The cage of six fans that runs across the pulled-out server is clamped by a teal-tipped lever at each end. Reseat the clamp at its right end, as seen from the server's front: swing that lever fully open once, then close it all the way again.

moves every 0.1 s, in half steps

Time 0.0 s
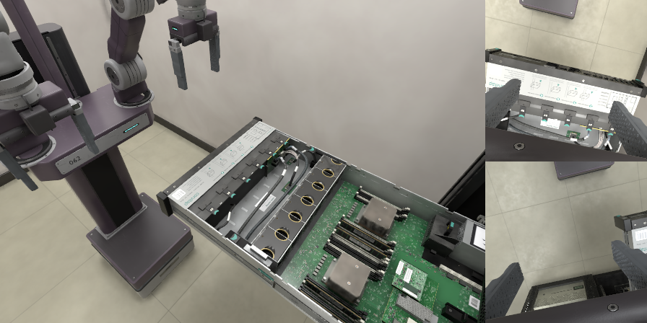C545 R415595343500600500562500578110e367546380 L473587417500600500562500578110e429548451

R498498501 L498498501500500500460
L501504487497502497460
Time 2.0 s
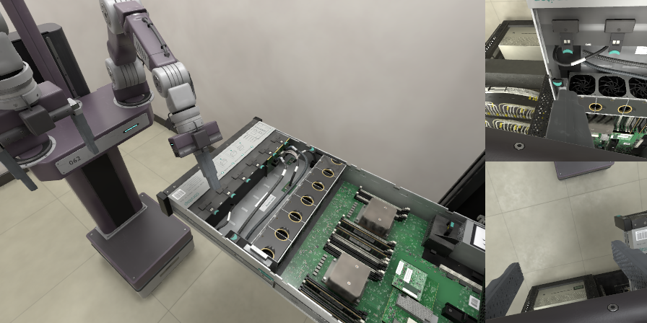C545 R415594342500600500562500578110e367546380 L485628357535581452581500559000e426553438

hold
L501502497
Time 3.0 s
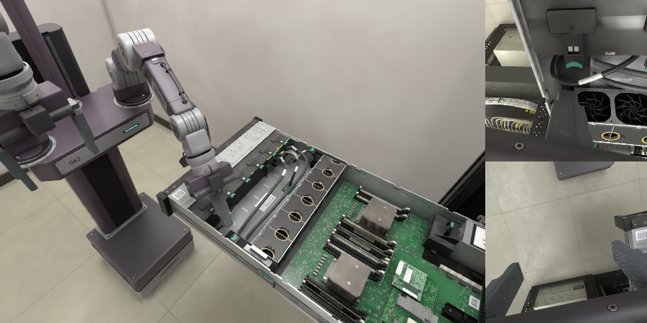C545 R415594342500600500562500578110e367546380 L493651343533582454582500558000e435571424

L516542480
L514534481
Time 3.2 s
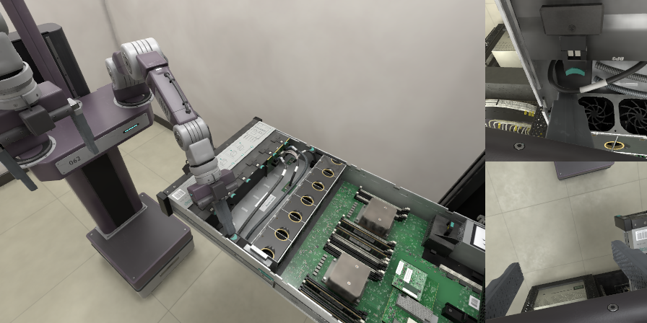C545 R415594342500600500562500578110e367546380 L495655341533582454582500558000e437576422

L511524485
L509514490
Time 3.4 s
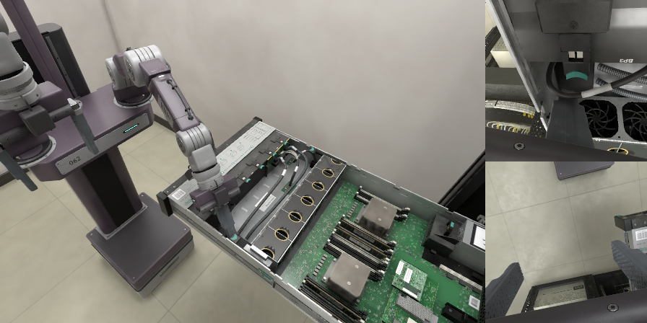C545 R415594342500600500562500578110e367546380 L496658339533582454582500558000e438580420

L506502493
L503492497497500499500
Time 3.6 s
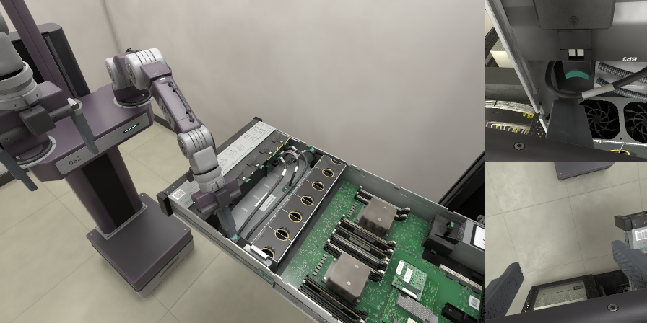C545 R415594342500600500562500578110e367546380 L497658339533582454582500558000e439581420

L501480497494500496500
L503470497491500495500
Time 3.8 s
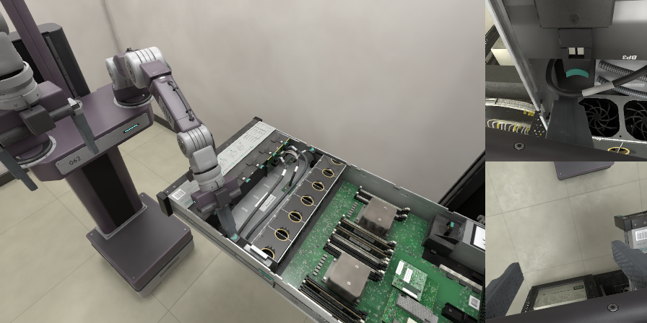C545 R415594342500600500562500578110e367546380 L497657339534581452582500558000e439581420

L505456496488498492500
L509442492485498489500
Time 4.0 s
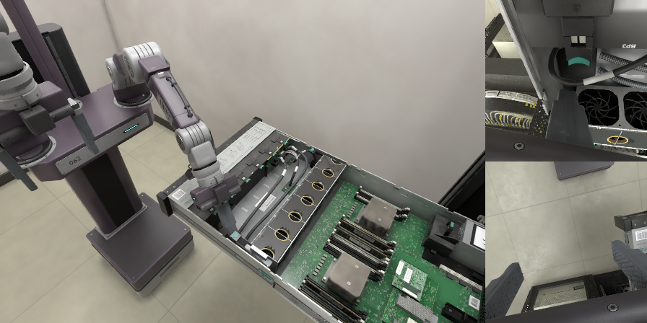C545 R415594342500600500562500578110e367546380 L497653338537578449581500558000e438578421

L514436487484500487500
R499500503 L520434485484500487500
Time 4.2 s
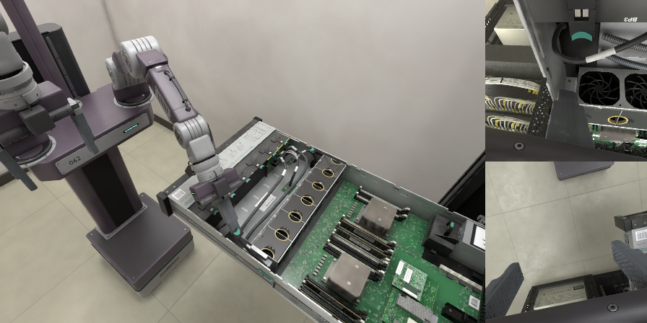C545 R415594342500600500562500578110e367546380 L499647337540573445581500558000e437575423

L527434482484498487500
L532438478482498488500
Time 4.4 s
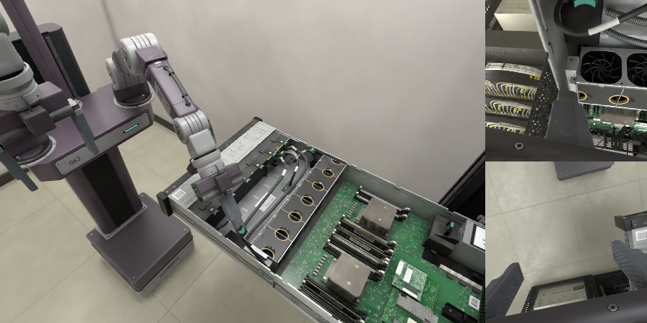C545 R415595342500600500562500578110e367546380 L502640334543568441581500559000e437573424

L534444477482498488500
L535454474484498487500
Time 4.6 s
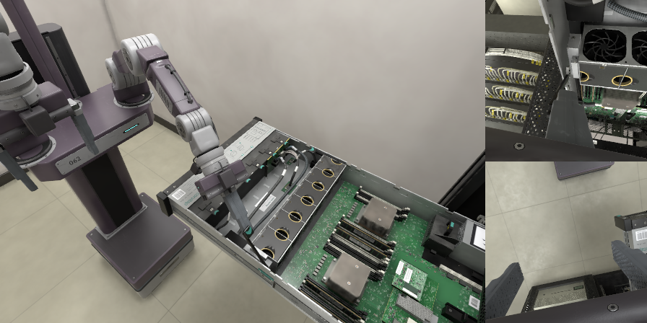C545 R415595342500600500562500578110e367546380 L506635332546563437580500559000e437574424

L535462474484498487500
L533474475485498489500
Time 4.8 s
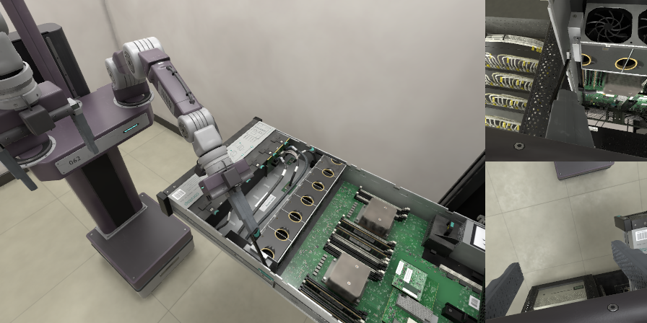C545 R415594343500600500562500578110e367545380 L509632329549558435580500560000e438576423

L530480478488498492500
L524488481491498493500
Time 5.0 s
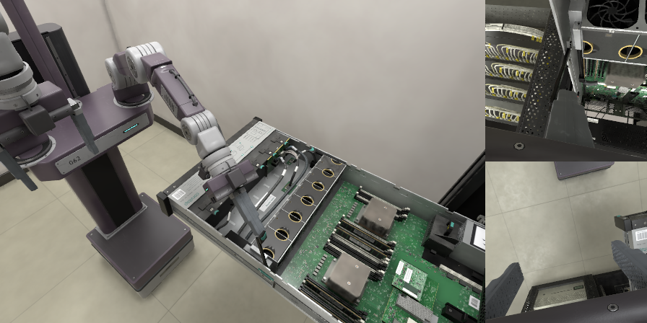C545 R415595343500600500562500578110e367546380 L512630327551554433580500560000e440578422

L520492485493498494500
L515494489494498496500
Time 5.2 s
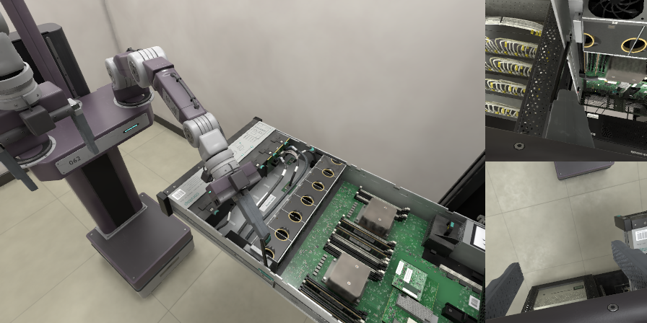C545 R415595342500600500562500578110e367546380 L514630325552552432579500561000e440581421

hold
hold
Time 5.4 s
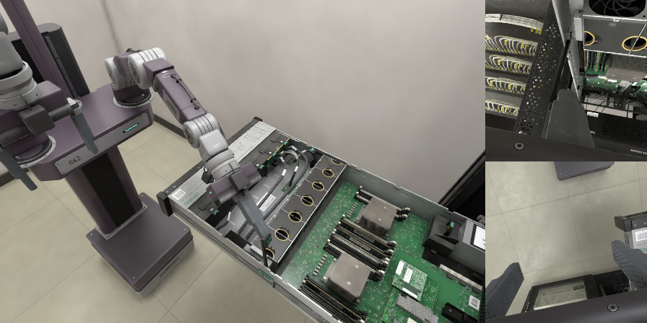C545 R415594343500600500562500578110e367546380 L514629325552551432579500561000e441582421

L504498498499500498500
hold
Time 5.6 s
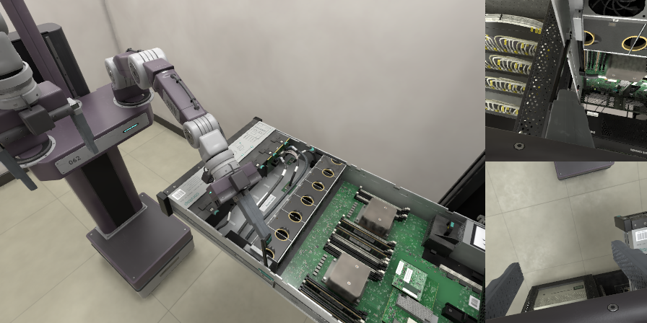C545 R415595343500600500562500578110e368546380 L514629325552551432579500561000e441582421

hold
L503494501
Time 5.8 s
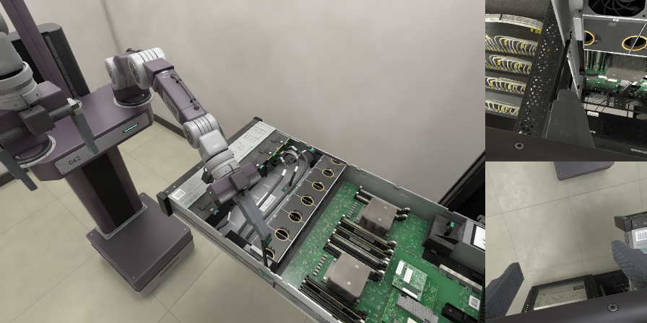C545 R415595343500600500562500578110e368546380 L514629325552551432579500561000e441582421

L500480504
L498464505497500499500
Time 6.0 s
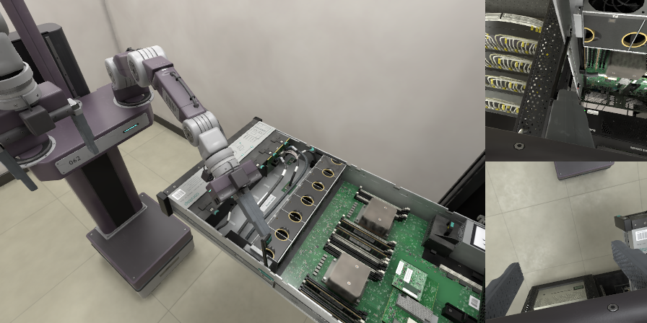C545 R415595342500600500562500578110e368546380 L514627325553551432579500561000e440581421

R499498503 L503454497497500497500
L510460487493500494500
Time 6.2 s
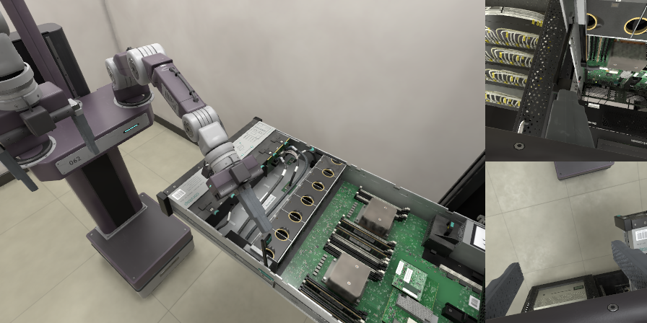C545 R415595342500600500562500578110e368546380 L515622324553549431579500561000e440579422

L515476478491500493500
L517496478490500491500
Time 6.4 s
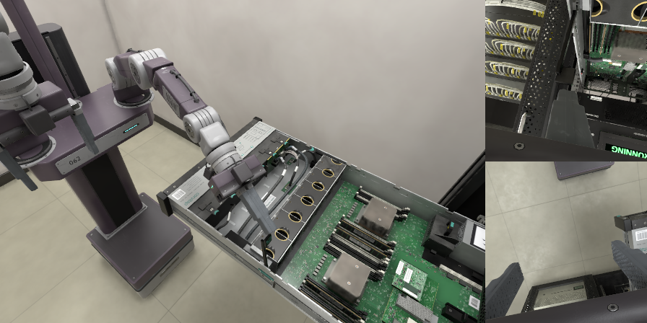C545 R415594343500600500562500578110e367545380 L517621322554545429579500561000e441582421

L514508481487500490500
L510514487488500492500
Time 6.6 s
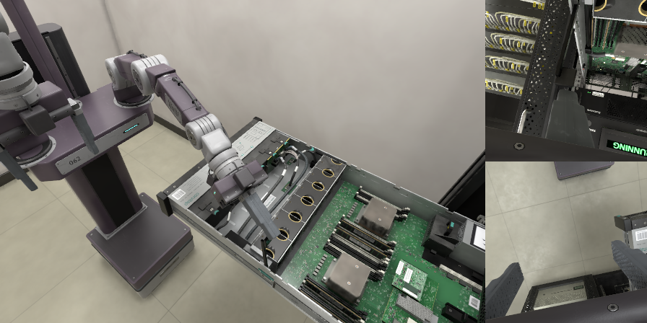C545 R415595342500600500562500578110e367545380 L518622320556540427579500561000e442585420

L501514497494500496500
L492512508500500500500
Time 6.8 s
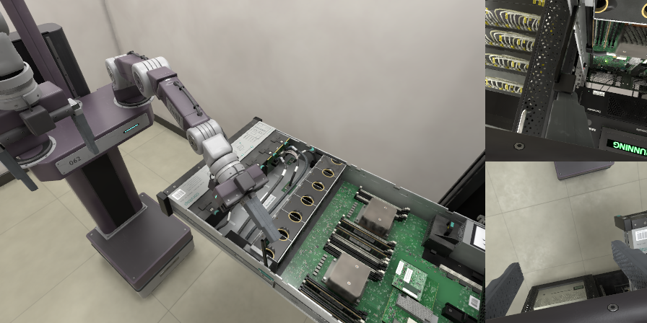C545 R415595342500600500562500578110e367545380 L519623319556538427579500561000e442587419

L483510516506502504500
L473512523509502507500
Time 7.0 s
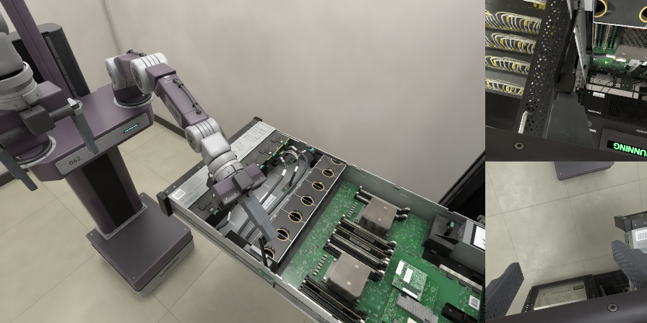C545 R415594343500600500562500578110e367545380 L517624321555541427580500560000e441585420

L465518530513502510500
L460524533515502511500
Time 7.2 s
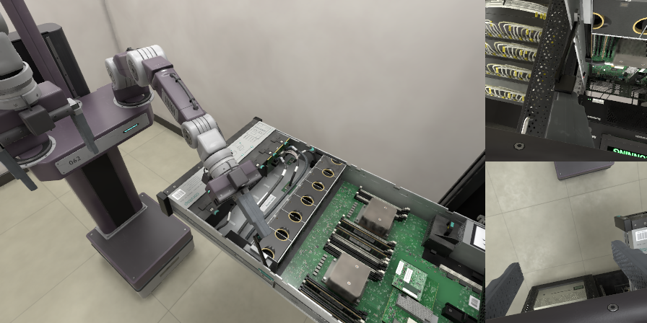C545 R415595343500600500562500578110e367545380 L513625324554545429580500560000e440580421

L458532535516502513500
L457540536516502513500
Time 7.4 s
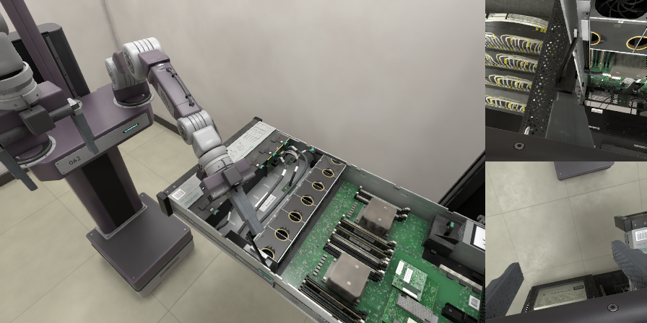C545 R415595343500600500562500578110e367546380 L509628327551551431580500559000e438576423

L460546534519502514500
L467550534522502515500
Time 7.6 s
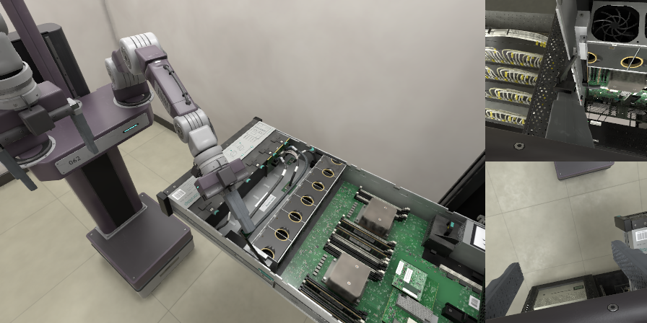C545 R415594343500600500562500578110e367546380 L505633330548557434581500559000e437573424

L471554530522502515500
L476554525519502514500
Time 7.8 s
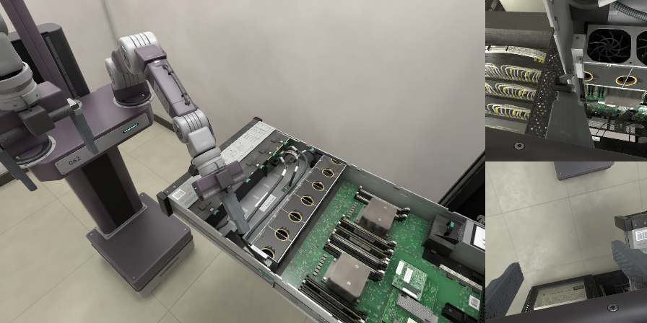C545 R415595342500600500562500578110e368546380 L503638332545564437581500558000e437573424

L480554519515502511500
L482548514512502508500
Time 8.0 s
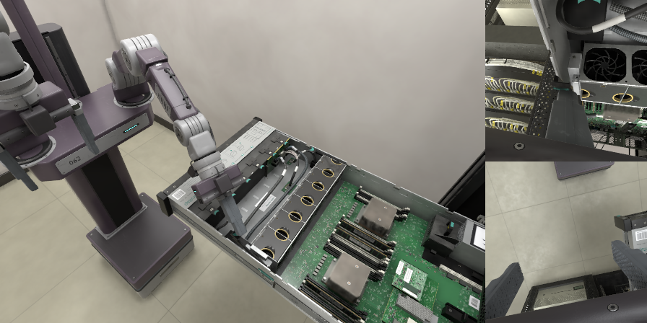C545 R415595343500600500562500578110e368546380 L501643334543568440581500558000e437574423

L487540510509500507500
L491534508509500505500
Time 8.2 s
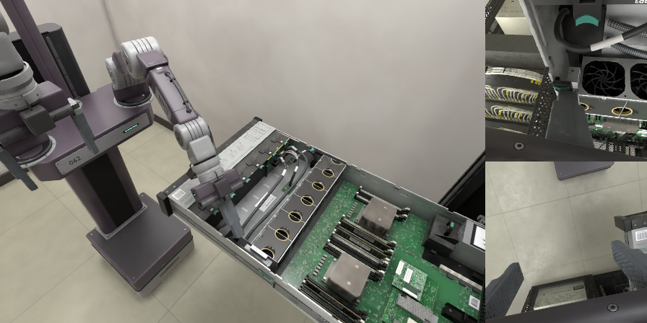C545 R415595343500600500562500578110e367546380 L500647335541571442581500558000e437575423

L495522504
L497512503
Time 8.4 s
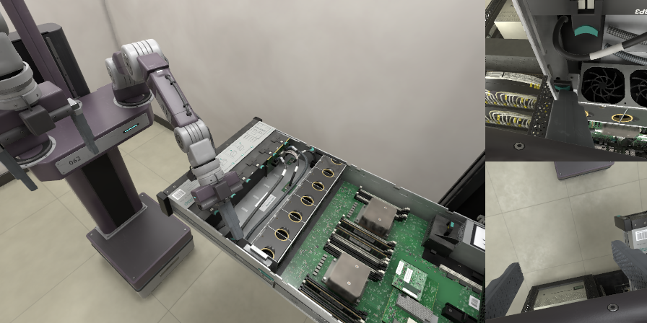C545 R415594343500600500562500578110e367546380 L500649335541571443582500558000e437576422

L497506503501500502500
hold
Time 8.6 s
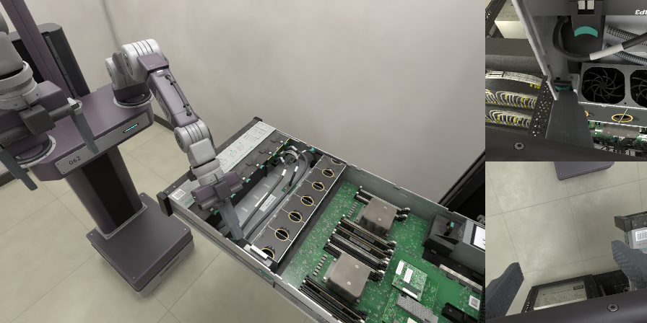C545 R415594343500600500562500578110e367546380 L500649335541571443582500558000e438576422

hold
L496490506
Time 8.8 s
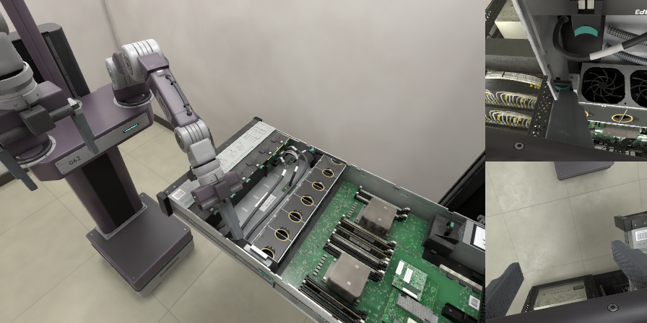C545 R415595343500600500562500578110e367546380 L500649335540572443582500558000e438576422

L492474512503500501540
L485448522503500503540
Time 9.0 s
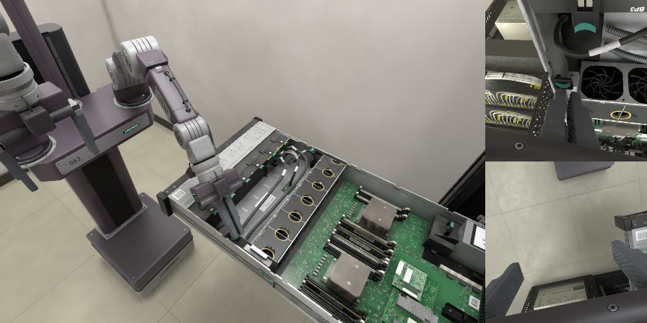C545 R415595342500600500562500578110e367546380 L499646336540572444582500558021e437575423

L476432534506500504540
L467424549509500507540
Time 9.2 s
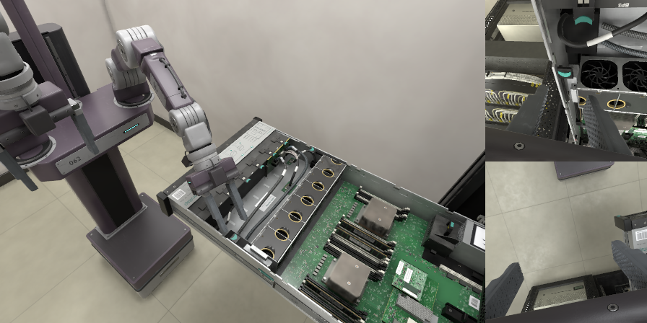C545 R415595342500600500562500578110e367546380 L496639340539574446582500558060e435569425

L460424559510500509540
L456430565512500508535
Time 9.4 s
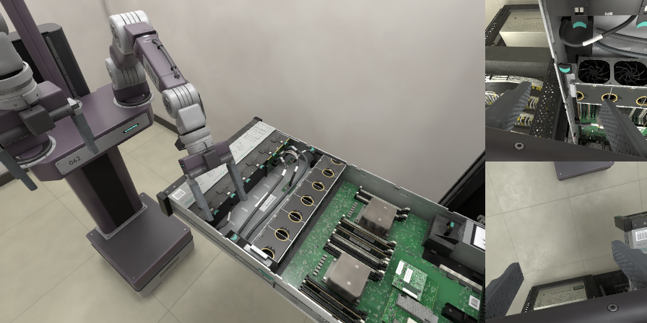C545 R415594343500600500562500578110e367546380 L492631346537577448582500558100e432562430

L456440565512500508500
L461454556509500507500
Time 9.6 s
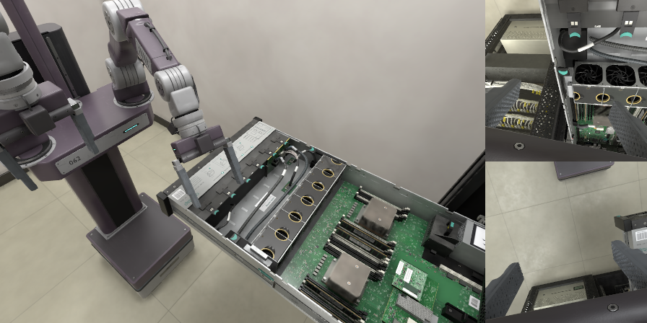C545 R415595343500600500562500578110e367546380 L487625352535580451582500558110e428556435

L471466543507500506500
L483482527
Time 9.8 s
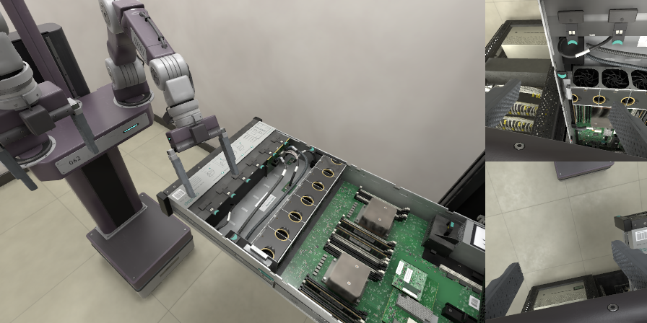C545 R415594343500600500562500578110e368546380 L485622356534581453582500558110e426553438

L494492511
hold
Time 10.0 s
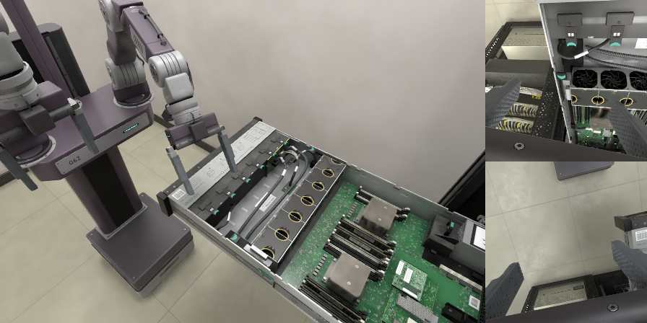C545 R415595343500600500562500578110e368546380 L484622357533582453582500558110e425552439

hold
hold
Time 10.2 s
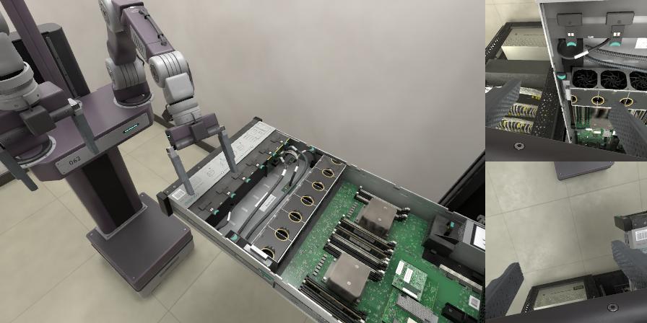C545 R415595342500600500562500578110e368546380 L484622357533582453582500558110e425552439

hold
hold
L497496503
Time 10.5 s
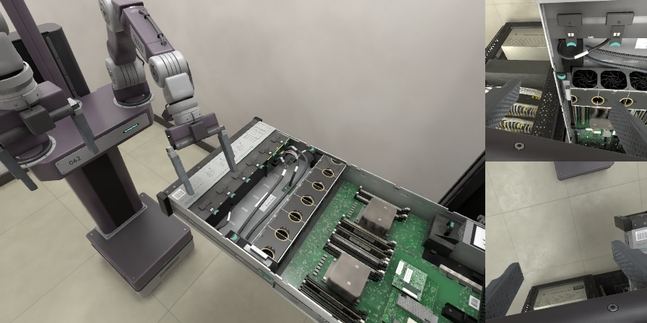C545 R415595343500600500562500578110e367546380 L484622357533582453582500558110e425552439

hold
hold
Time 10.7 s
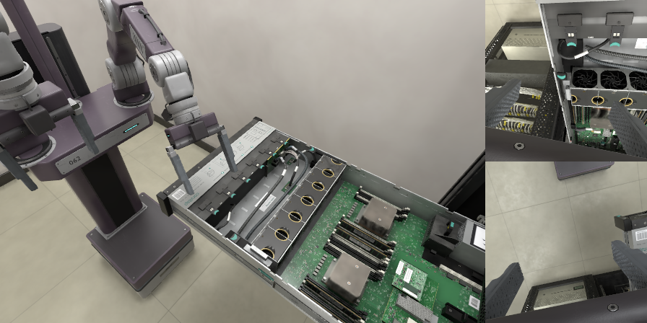C545 R415595343500600500562500578110e367546380 L484622357533582453582500558110e425552439

hold
hold
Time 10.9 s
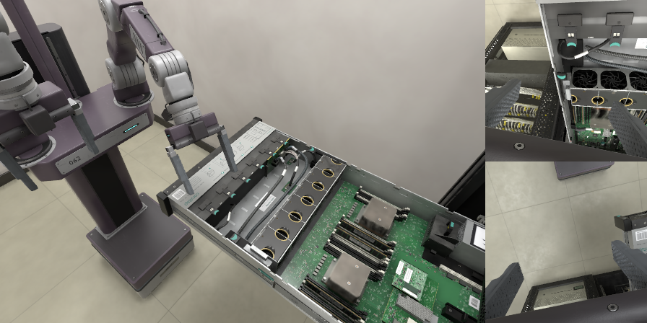C545 R415595343500600500562500578110e367546380 L484622357533582453582500558110e425552439

hold
hold
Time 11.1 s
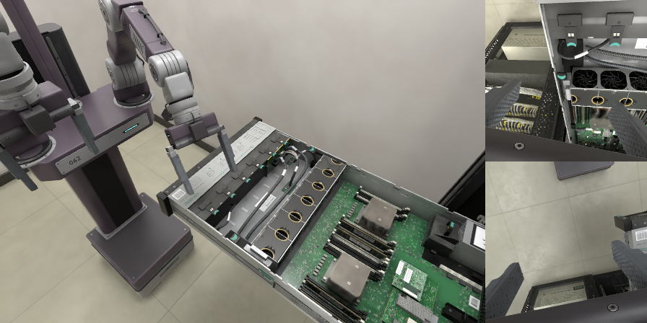C545 R415595343500600500562500578110e367546380 L484622357533582453582500558110e425552439

hold
hold
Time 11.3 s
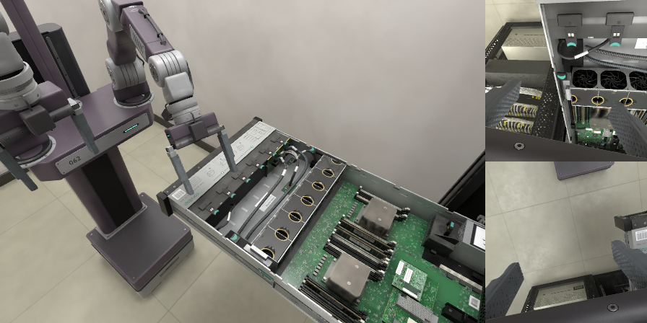C545 R415595343500600500562500578110e367546380 L484622357533582453582500558110e425552439

done
